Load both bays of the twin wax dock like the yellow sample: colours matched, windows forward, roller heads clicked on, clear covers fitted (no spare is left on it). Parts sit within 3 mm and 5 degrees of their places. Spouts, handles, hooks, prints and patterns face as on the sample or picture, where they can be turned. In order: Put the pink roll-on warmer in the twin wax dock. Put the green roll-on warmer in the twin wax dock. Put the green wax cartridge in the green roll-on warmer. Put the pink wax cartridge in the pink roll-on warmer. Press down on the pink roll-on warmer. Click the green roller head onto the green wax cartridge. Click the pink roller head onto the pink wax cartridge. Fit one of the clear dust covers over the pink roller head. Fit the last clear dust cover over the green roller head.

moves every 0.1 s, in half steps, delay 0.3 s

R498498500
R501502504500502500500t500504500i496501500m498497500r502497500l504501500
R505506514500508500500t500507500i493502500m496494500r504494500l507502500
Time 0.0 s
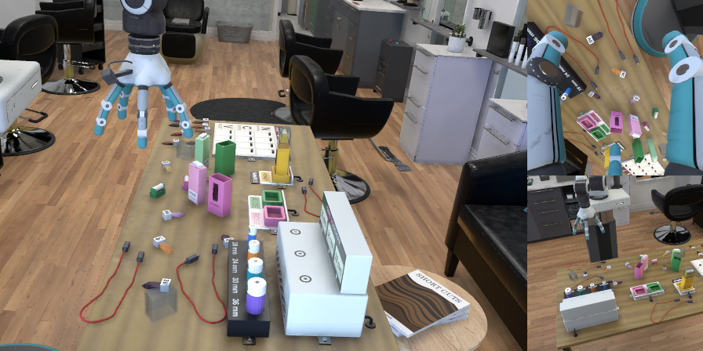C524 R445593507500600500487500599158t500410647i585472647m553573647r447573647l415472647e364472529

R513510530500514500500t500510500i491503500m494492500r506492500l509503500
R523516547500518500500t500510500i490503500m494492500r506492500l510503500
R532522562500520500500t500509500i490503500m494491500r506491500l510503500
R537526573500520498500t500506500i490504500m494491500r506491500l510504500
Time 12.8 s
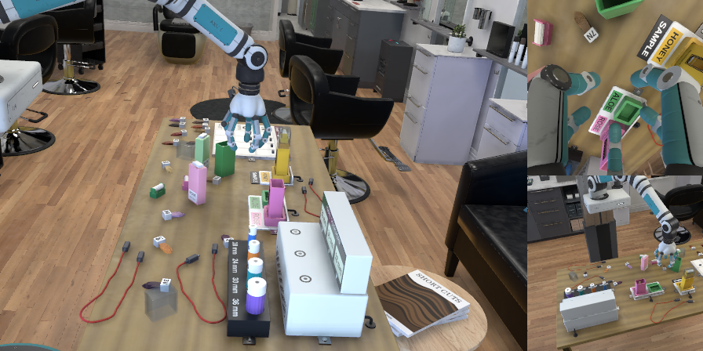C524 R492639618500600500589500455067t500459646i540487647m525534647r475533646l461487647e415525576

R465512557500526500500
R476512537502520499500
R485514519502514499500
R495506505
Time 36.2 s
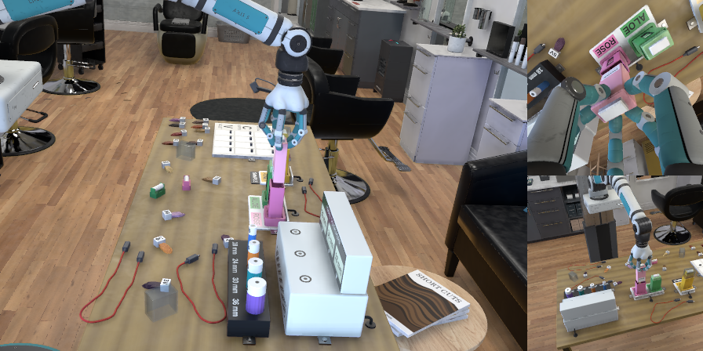C524 R519618568498600500600502505026t500477646i530490646m511517645r489517645l470490646e424524550

R499514498
R499516498500500502500
R499514498
R497522497
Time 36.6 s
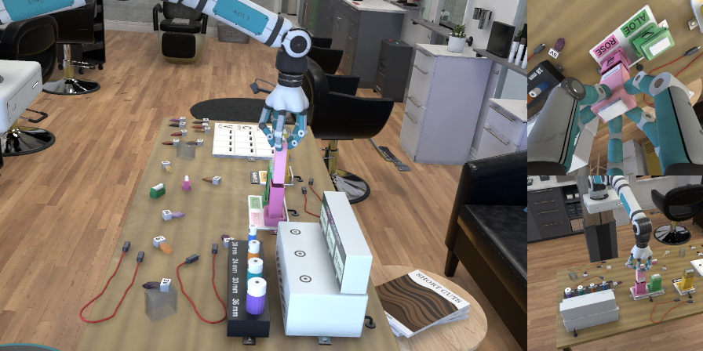C524 R519620568497600500600503505026t500477646i530490646m511517645r488517645l470490646e425526550

R497530497
R499544498
R499556498r500488495l515504493
R499560498
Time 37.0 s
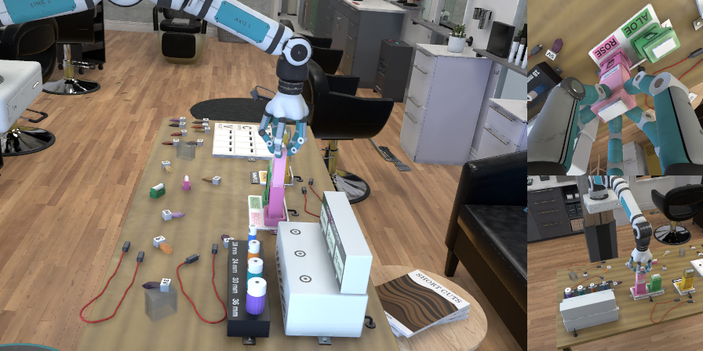C524 R519626568497600500600503505026t500477646i530490646m511517645r488517645l470490646e426529550

R499556498m500489496
R497544497
R497530497
R499518498
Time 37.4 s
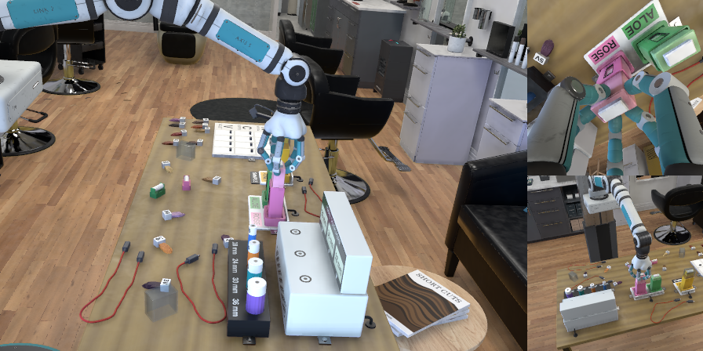C524 R519639568497600500600503505026t500477646i530490646m512517645r488517645l470490646e428537550

R497512497
R497504497
Rr499489496
R498500500
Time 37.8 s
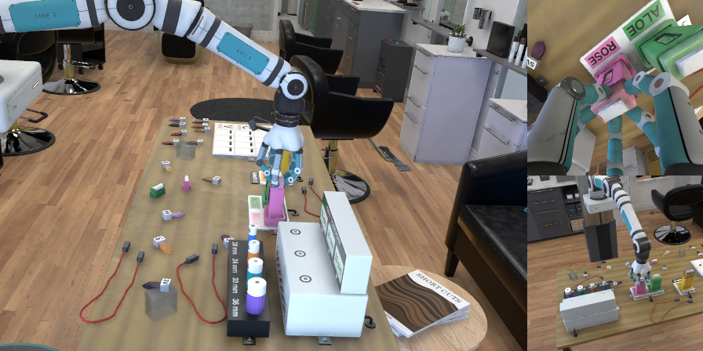C524 R519645568497600500600503505027t500477646i530490646m512517645r488517645l470490646e429540550

hold
Rt500509496i489503496m499493497r501493497l511504496
Rt500503499i496501499m500497499r500497499l504501499
R497498497t500499500i501500500m501500500r500501500l499500500
R497496497m501500500
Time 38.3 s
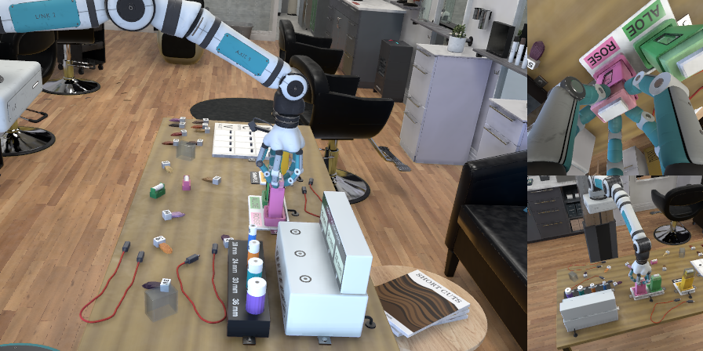C524 R519645568497600500600503505027t500477646i530490646m511517645r488517645l470489646e429540551

Ri501500500m501501500r499501500
R499496498t500500499m501501500l499500500
R499492498t500497500i502499500m503503500r497502500l498499500
R497482497t500491500i507498500m507508500r493507500l493498500
R494468499t500487500i510497500m509511501r491511501l490497500
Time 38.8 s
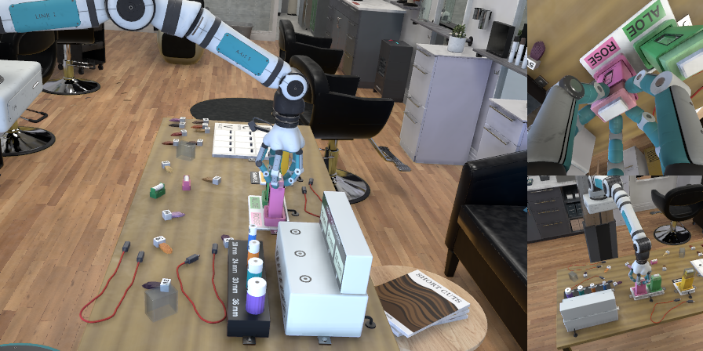C524 R519645568497600500600503505030t500475646i532490646m512519646r488519646l468489646e429540550

R485452502500504500500t500490500r492510501
R469444507500506500500t500498500i501500500m503503500r497504500l499500500
R440458516500510500500t500501500m501501500r499501500l501501500
R413480526500514500500i497501500l503501500
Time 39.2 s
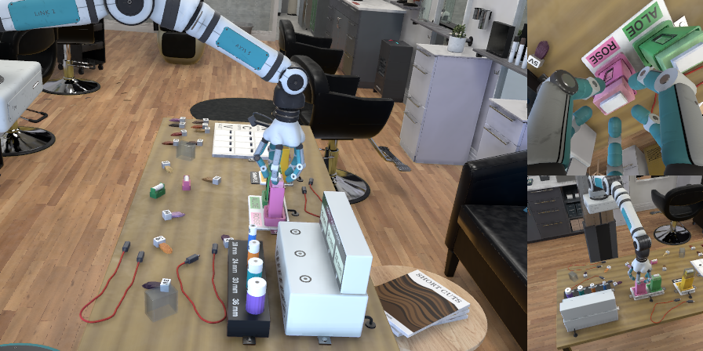C524 R518638568497600500600503504054t500463646i540487646m520528646r480527646l460487646e427534551

R400496530500514500500i497501500l503501500
R397506532500514500500i497501500
R398514530500516500500i497501500l503501500
R398518530500516500500i497501500
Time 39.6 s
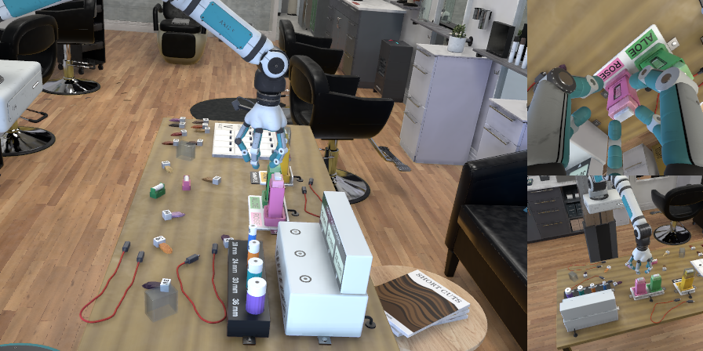C524 R501633574498600500600502495055t500464646i538488646m521528646r479528646l462487646e419515553

R398518530500516500500l503501500
R398518530500516500500
R398520530500516500500
R400522530500516500500
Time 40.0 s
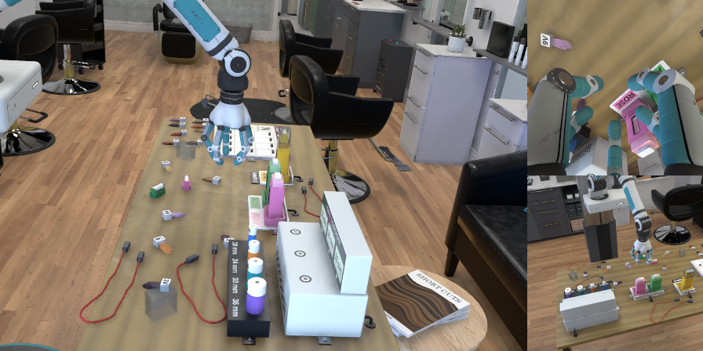C524 R479637581499600500599501483055t500464646i535489646m521529646r479528646l464488646e410504557

R401528531502516500500
R402534529502516500500
R406544528500514500500
R415552526500514500500
